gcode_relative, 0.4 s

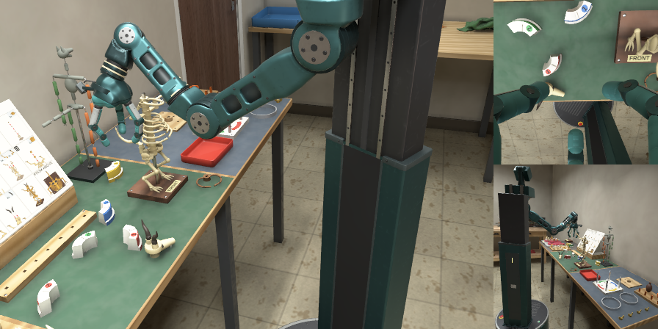R 326 -451 1065, -1 1 -100, -100 2 1, 64, tips 0 -40 153, 35 20 153, -35 20 152. Base. Camera 762 598 1592, -54 -68 -50, -76 64 -4

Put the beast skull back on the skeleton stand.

G91 G1 X15.4 Y60.5 Z-69.3 A-0.2 B-0.2 C1.1 S63.7
